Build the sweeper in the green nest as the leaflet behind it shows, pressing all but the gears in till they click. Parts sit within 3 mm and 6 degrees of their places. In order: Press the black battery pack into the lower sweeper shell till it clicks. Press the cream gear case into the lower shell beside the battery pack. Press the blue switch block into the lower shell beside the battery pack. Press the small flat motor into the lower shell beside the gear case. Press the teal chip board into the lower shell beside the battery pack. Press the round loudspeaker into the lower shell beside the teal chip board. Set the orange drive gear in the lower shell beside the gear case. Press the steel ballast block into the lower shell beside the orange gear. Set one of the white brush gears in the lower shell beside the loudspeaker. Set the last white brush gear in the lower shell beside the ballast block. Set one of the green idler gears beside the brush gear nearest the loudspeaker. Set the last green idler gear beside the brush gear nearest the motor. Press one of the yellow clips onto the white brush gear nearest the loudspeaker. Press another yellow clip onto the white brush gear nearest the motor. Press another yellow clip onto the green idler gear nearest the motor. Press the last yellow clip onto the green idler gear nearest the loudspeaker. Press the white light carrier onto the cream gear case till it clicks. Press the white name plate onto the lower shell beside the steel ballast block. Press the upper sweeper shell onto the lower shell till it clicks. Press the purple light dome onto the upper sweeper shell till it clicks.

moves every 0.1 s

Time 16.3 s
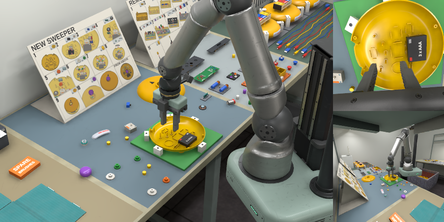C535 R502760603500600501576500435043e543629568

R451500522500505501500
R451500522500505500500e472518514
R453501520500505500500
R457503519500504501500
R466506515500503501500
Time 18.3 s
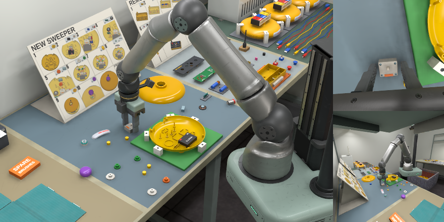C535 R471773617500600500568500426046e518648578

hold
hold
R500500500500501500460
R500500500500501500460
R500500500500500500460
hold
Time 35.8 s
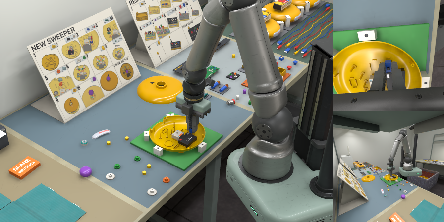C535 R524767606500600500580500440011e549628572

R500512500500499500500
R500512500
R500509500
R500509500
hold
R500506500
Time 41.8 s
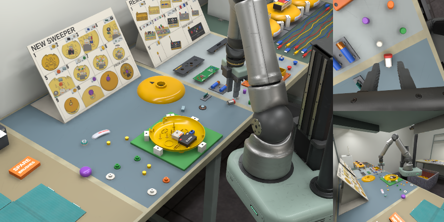C535 R564764660500600500548500412032e559637601

R500516500
R499519500500501500500
R499517500
R500513500
R500507500
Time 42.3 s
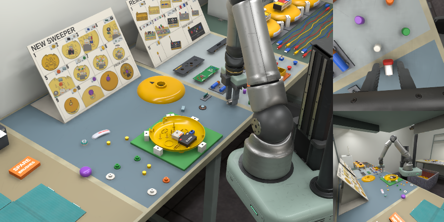C535 R564773660500600500546500411032e558641606

hold
hold
hold
R501500500500500500468
hold
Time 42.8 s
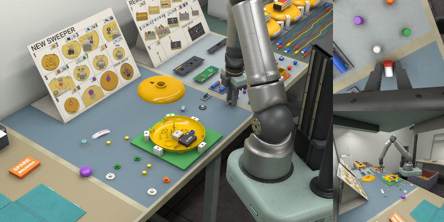C535 R564774660500600500546500411019e558642607

hold
hold
R500496500
R500489500
R496478496500499500500
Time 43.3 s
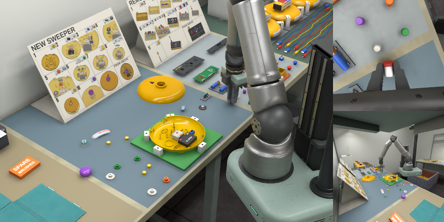C535 R564771660500600500546500411019e558641605

R490467490500498500500
R480470480500495500500
R469484469499491500500
R462496461499489499500
R461499459500489500500
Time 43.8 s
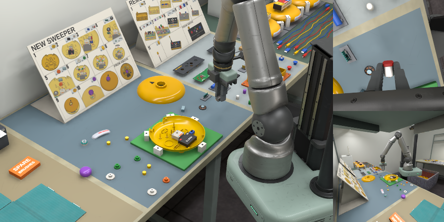C535 R549760644500600500559500419019e556632589

R460500459500489500500
R460500459500489500500
R460500459499489500500
R461500458499488500500
R462502460500489501500e496496484
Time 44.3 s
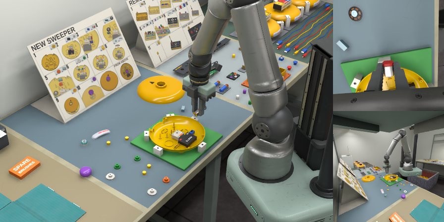C535 R530760623501600500573499432019e552628576

R465504463500490501500e494498488
R473507472499492500500e490502494
R484511484500496500500
R493510494500498501500
R498505498
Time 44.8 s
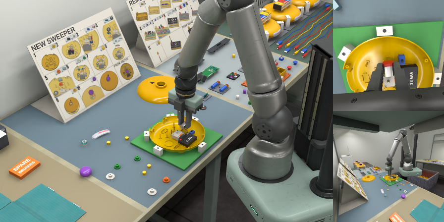C535 R518765610500600500581500442019e547628573

hold
hold
hold
R501504500
R501508500
R500510500
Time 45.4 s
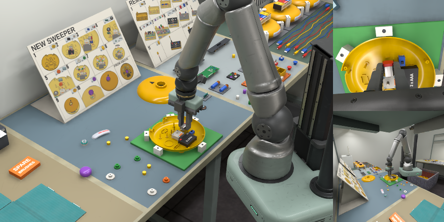C535 R518766610500600500581500441019e546629574

R500509500
R500507499
R500505500
R500503500
hold
hold
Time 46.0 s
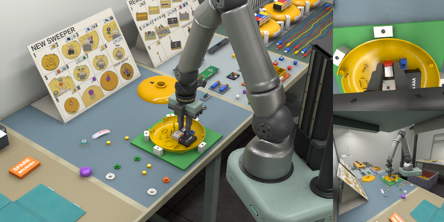C535 R518770610500600500581500441019e544631576

R500502501500500499510
R500502501500500499503
R500500500
R500496500
R500492500
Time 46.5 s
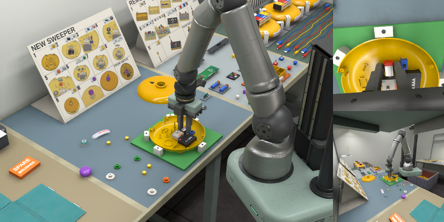C535 R518769610501600500581499442022e544631576

R500490500
R500493500
hold
hold
R500500500
hold
